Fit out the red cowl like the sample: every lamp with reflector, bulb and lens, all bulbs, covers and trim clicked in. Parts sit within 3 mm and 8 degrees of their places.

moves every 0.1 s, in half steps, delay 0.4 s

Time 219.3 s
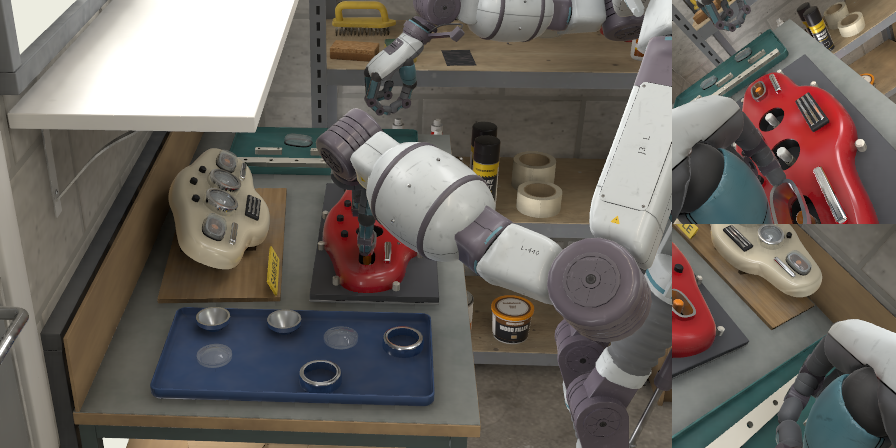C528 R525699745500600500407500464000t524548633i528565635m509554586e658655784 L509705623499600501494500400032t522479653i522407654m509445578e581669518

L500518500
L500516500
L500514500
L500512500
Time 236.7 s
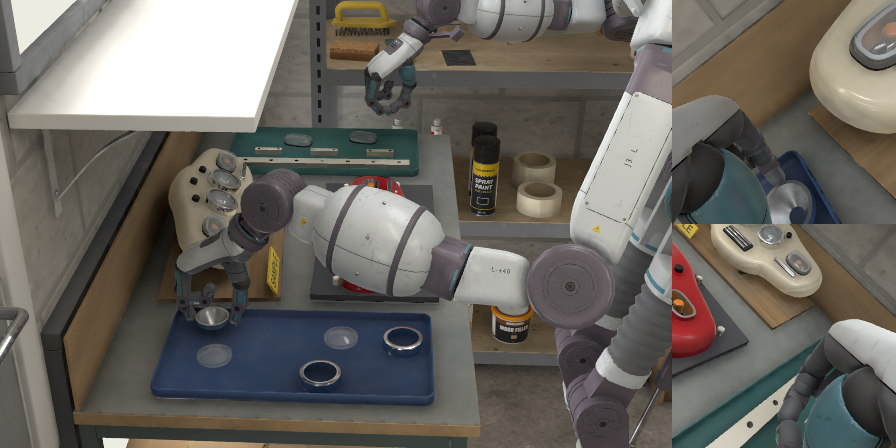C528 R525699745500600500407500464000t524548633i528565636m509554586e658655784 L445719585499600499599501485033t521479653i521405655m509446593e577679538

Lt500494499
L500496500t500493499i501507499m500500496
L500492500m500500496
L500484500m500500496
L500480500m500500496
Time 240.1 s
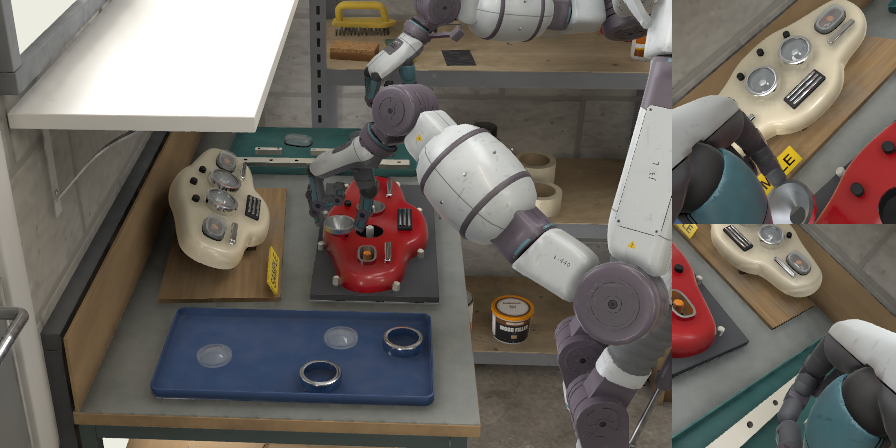C528 R525699745500600500407500464000t524548633i528565636m509554586e658655784 L499699629499600500596501471031t522478653i522407654m509444579e598690544

L507516514502502498500
L502508504
hold
L500500500
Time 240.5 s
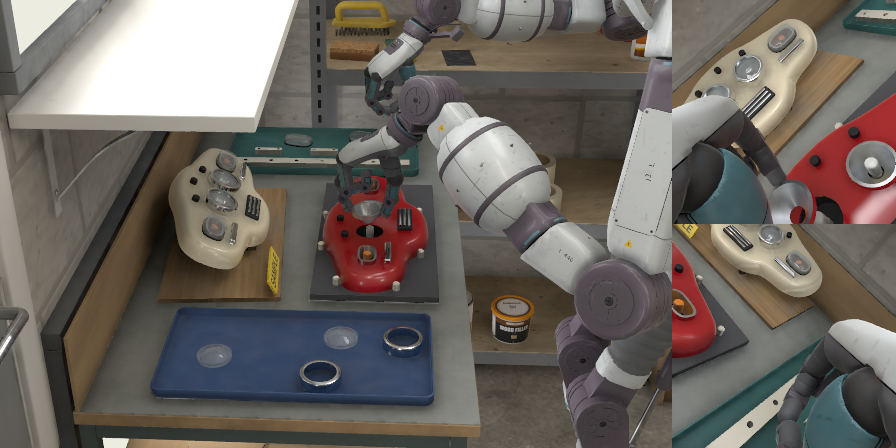C528 R525699745500600500407500464000t524548633i528565636m509554586e658655784 L510702644499600499595500468031t522478653i522407654m509444579e601694554

hold
L500500498500498502500
L502504496
L502506498
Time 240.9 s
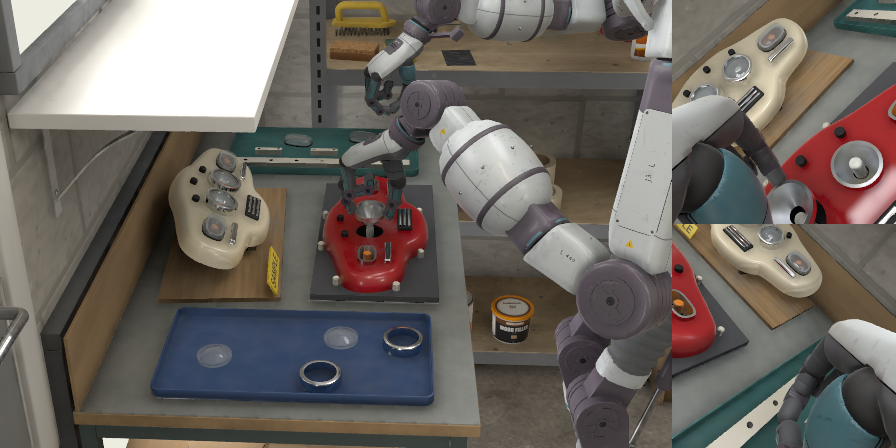C528 R525699745500600500407500464000t524548633i528565636m509554586e658655784 L511704646500600500594500467031t522478653i522407654m509444579e602694555

L500506500
L500512500e500498494
L500518500e503498492
L500520500500500502500
L500518500
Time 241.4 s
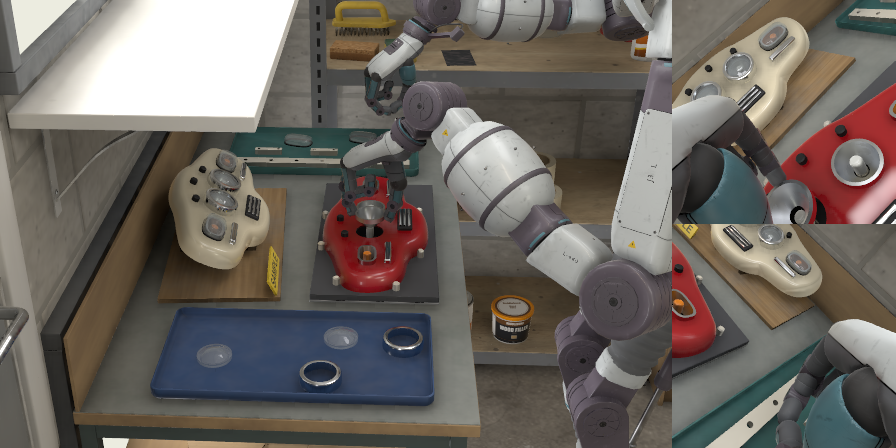C528 R525699745500600500407500464000t524548633i528565636m509554586e658655784 L512705646499600500595501468031t522478653i522407654m509444579e603695555

L500516500
L500514500
L500510500
hold
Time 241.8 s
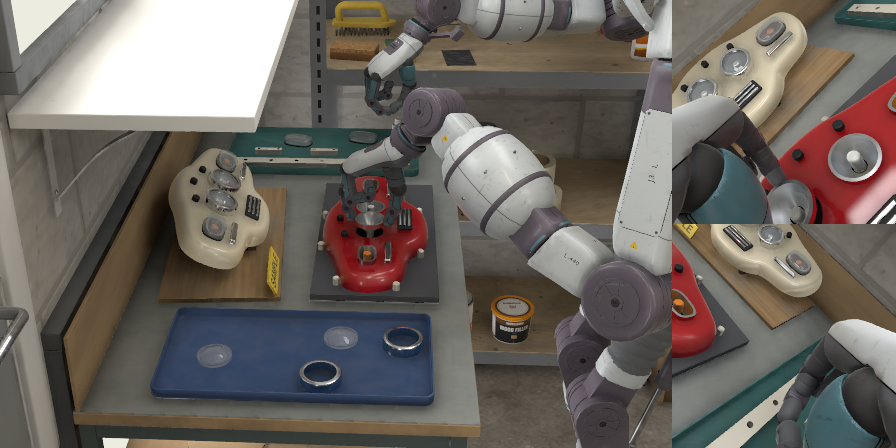C528 R525699745500600500407500464000t524548633i528565636m509554586e658655784 L511708646499600500595501468031t522478653i522407654m509444579e604694553

L500502500
hold
hold
hold
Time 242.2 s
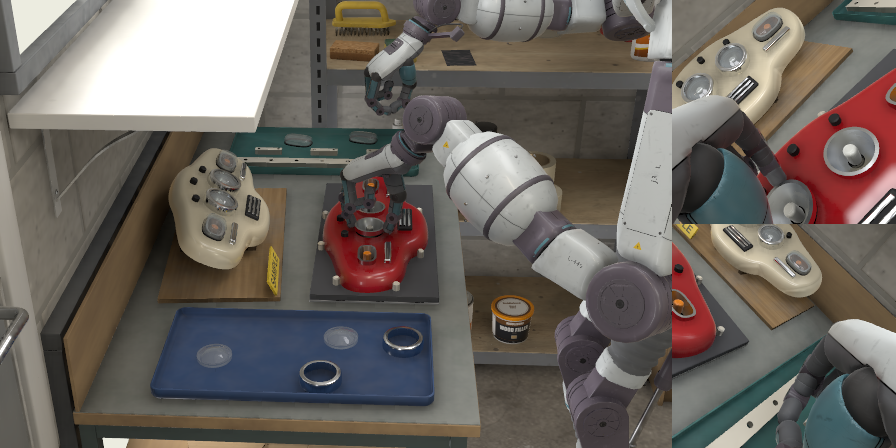C528 R525699745500600500407500464000t524548633i528565636m509554586e658655784 L511711646499600500595501468031t522478653i522407654m509444579e606694553

Lt500497500i500503500
L500498500t501500500i500501500
Lt500501500i500499500
hold
Lt500501500i500499500
Lt500501500i500499500
Lt500504500i500496500
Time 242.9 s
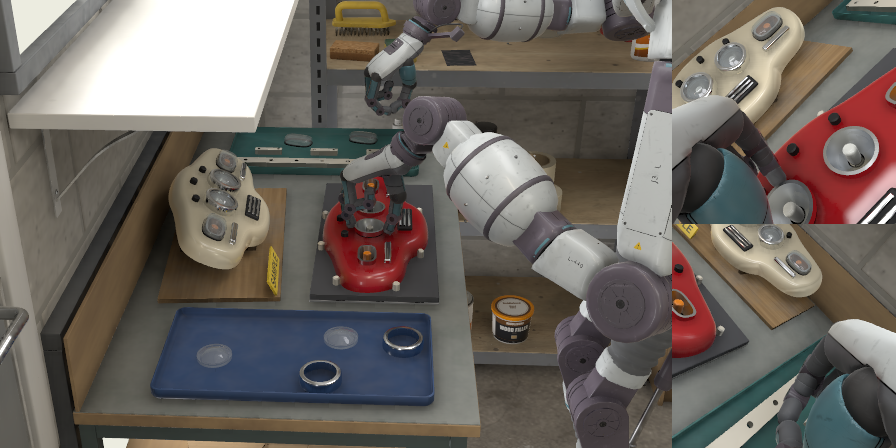C528 R525699745500600500407500464000t524548633i528565636m509554586e658655784 L511711646499600500595501468033t522478653i522407654m509444579e606694553

Lm500500501
Li500497500m500501507
Li500498500m500500507
Lt500501500m500500507
Lt499501500m500500507
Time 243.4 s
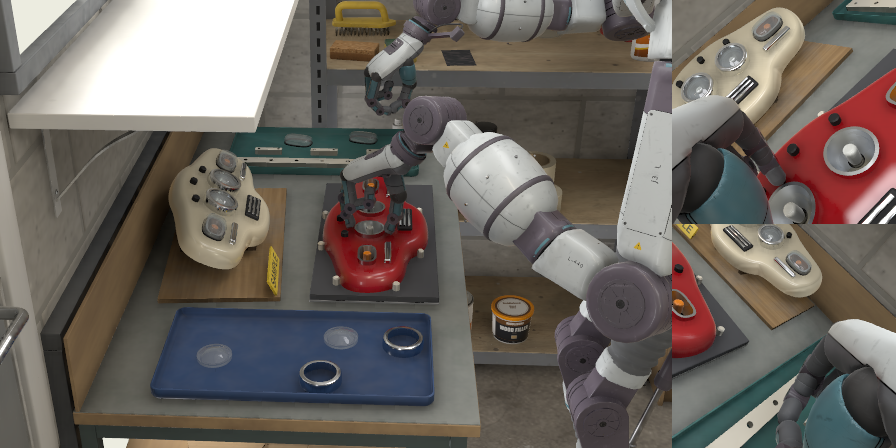C528 R525699745500600500407500464000t524548633i528565636m509554586e658655784 L511711646499600500595501468036t522480653i522404654m509444579e606694553

L500494500m500501506
L500486500
L500482500m500500502
L500484502
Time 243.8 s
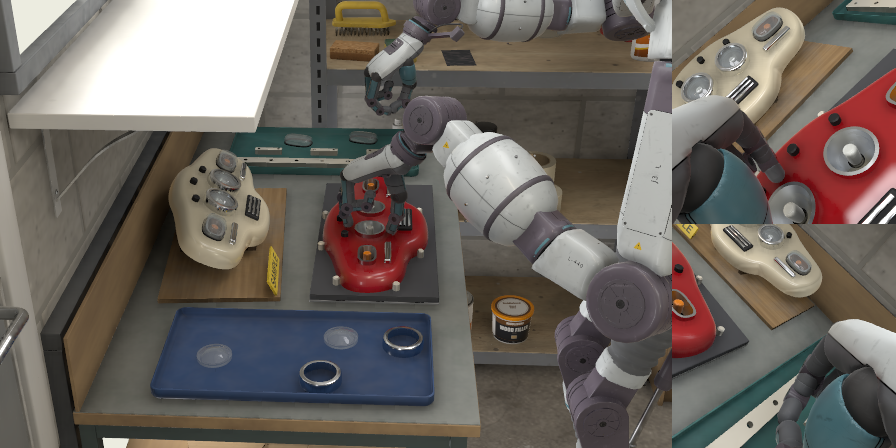C528 R525699745500600500407500464000t524548633i528565636m509554586e658655784 L511711646499600500595501468040t522483653i522401654m509445587e606694553

L498490502
L498494500
hold
L500500500
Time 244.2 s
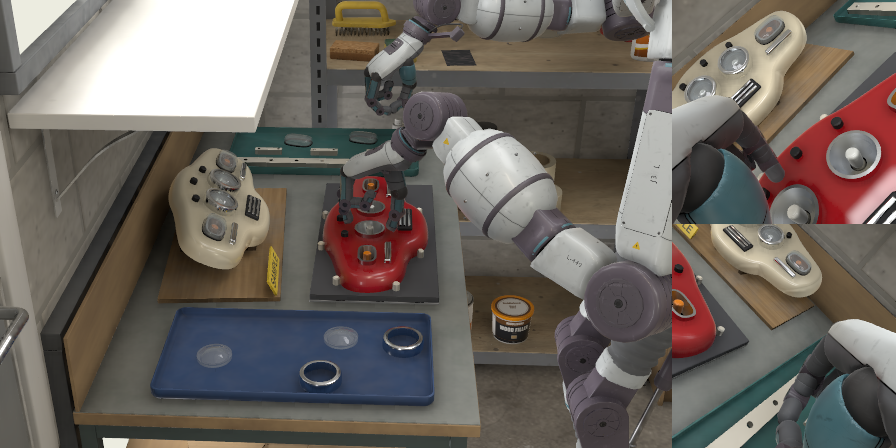C528 R525699745500600500407500464000t524548633i528565636m509554586e658655784 L511709646498600500595501468040t521484653i522401654m509446592e605694553

hold
R499500490500496500500 L499496490500498500500t500496500i500503500
R496498472500492500500 L496488474500494500500t500497500i500502500
R490494443500486500500 L491480447500490500500t500492500i500508500m500500498
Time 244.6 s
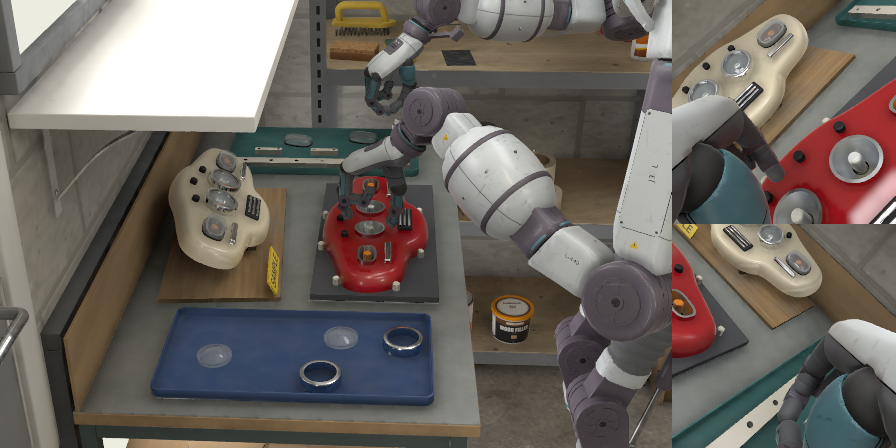C528 R525699745500600500407500464000t524548633i528565636m509554586e658655784 L511707646499600500595501468040t521484653i522401654m509445593e604694554

R486492415500478500500 L487472421500486498500t500498500i500502500m499500500
R483490397500472500500e438522496 L485472401500482498500t500497500i500504500m500501500
R481490391500472500500e431530487 L481476393500478500500t500501500i500499500m500500501e516480443
R481492389498472500500e425534481 L481486391498478500500
R481492389498472500500e421534475 L481490389498476500500
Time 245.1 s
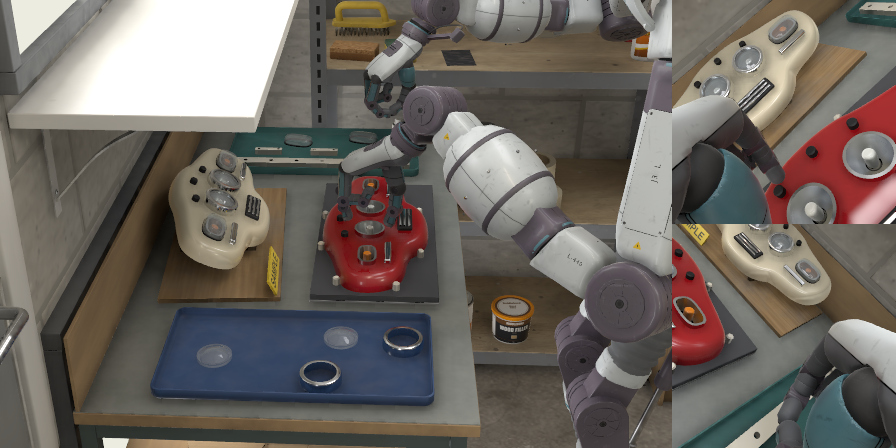C528 R524698739500600500409500459000t524548633i528565636m509554586e655655785 L510705641498600500596502472034t521480653i522404654m509445592e605694551

R483494389498472500500e420538467 L483498389498476498500
R481494391500470500500e418540461 L483498389500478500500
R481498391500470500500 L483500389500478500500
R481496389498470500500 L481498389498478500500
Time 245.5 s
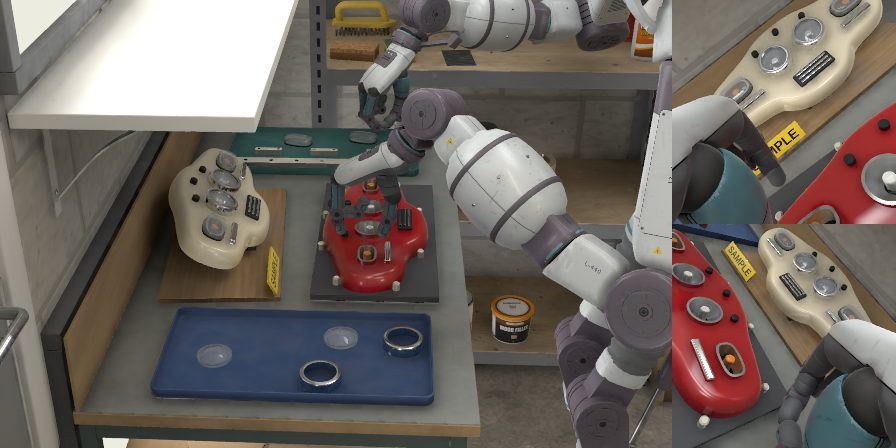C528 R521696717500600501419500441000t524548633i528565636m509554586e640661783 L507700619499600500599501486032t521478653i522406655m508446593e608690540

R483500389498470500500 L481500389498478500500
R481502391498470500500 L483504389498476500500
R481504391498470500500e420534433 L483508393500476500500
R483510391498470500500 L485514397500480500500
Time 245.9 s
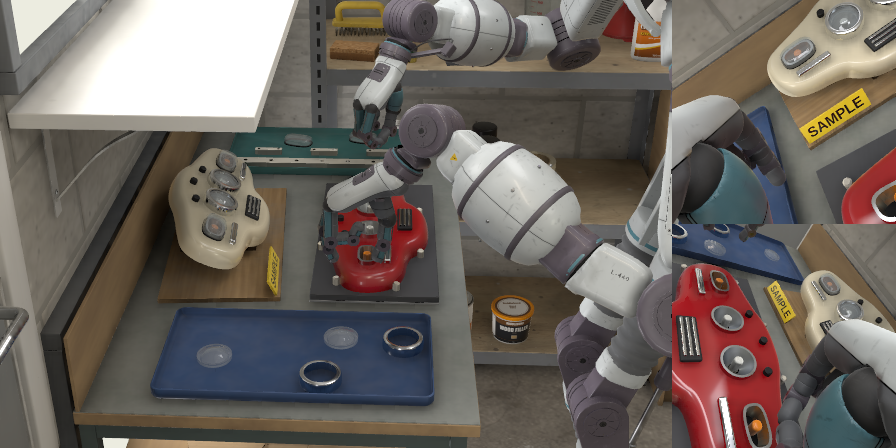C528 R517695694500600501433501426000t524548633i528565636m509554586e623669775 L503699596500600500600500502033t521479653i522406655m508446593e615685529

R483516391500470500500 L486516411498484500500
R481522393500472500500 L490514433498488500500
R483528395500472500500 L495510462
R485536397498472500500 L497504484
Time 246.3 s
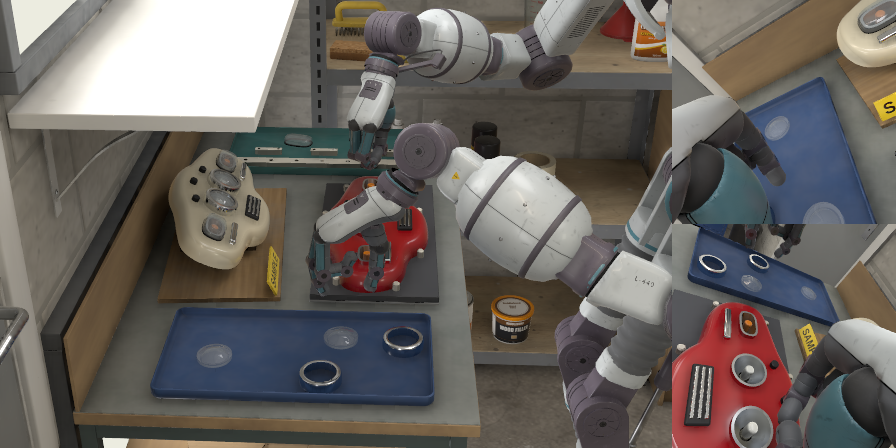C528 R513696671500600501451500413000t524548633i528565636m509554586e606676762 L500700573500600500598500519033t521479653i522406655m508446593e620681522

R485538399498472500500e449516422
R484544403498474500500
R487540417498478500500
R490530441500484500500
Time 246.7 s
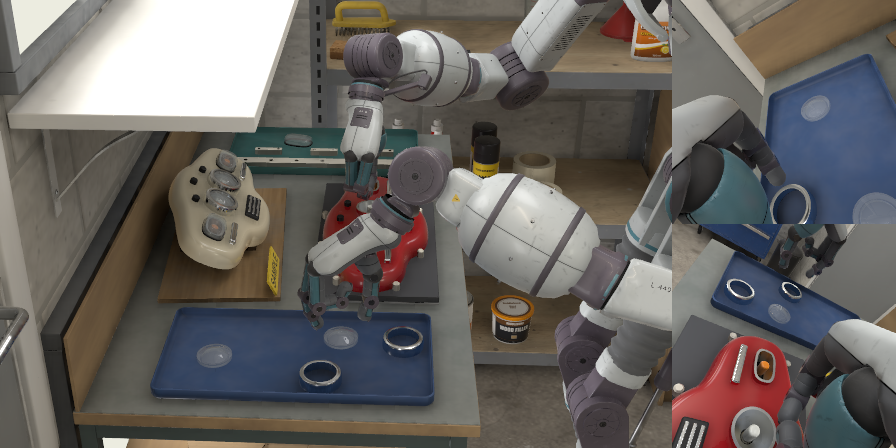C528 R509701648500600501471501404000t524548633i528565636m509554586e590680747 L497703558501600500596500527033t521479653i522406655m508446593e624679518

R494516468500490502500
R499506488 L502500502
hold
R500500500
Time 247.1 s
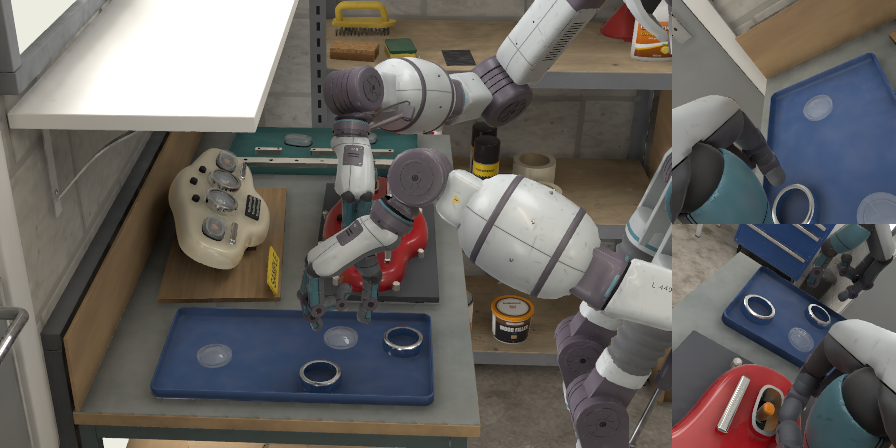C528 R506710626501600501491501400000t524548633i528565636m509554586e578683730 L497703557500600499596500527033t521479653i522406655m508446593e624679518

L500500500500498500500
hold
hold
hold
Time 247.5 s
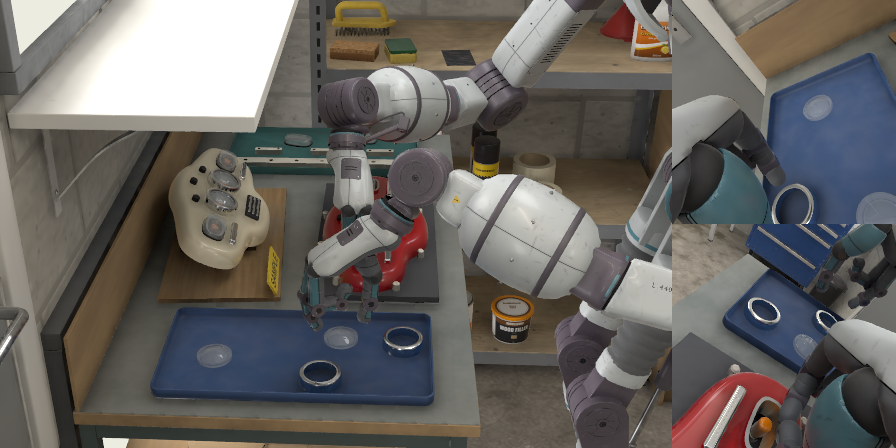C528 R505711624500600501494501400000t524548633i528565636m509554586e578683729 L497703558500600499596500527033t521479653i522406655m508446593e624679518

hold
R502498502
hold
R500498500
hold
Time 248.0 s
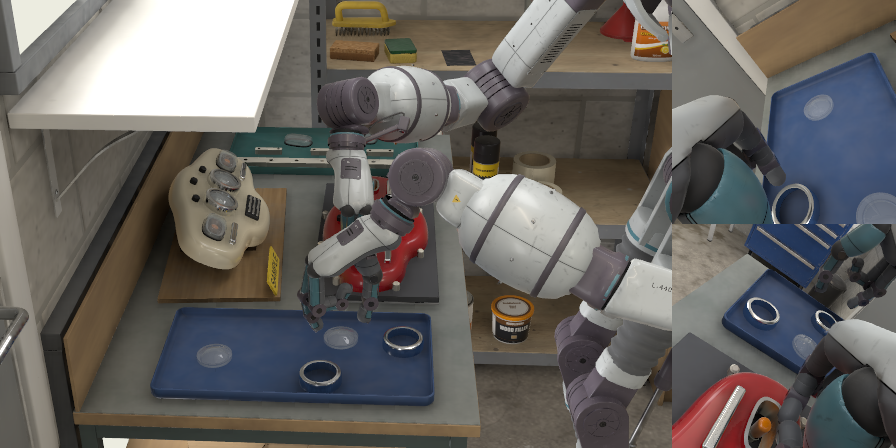C528 R505711624499600501494501400000t524548633i528565636m509554586e578683729 L497703558500600499596500528033t521479653i522406655m508446593e624679519

hold
R510510497
R520516493498500498500
R518518495
R506514498
R500520500
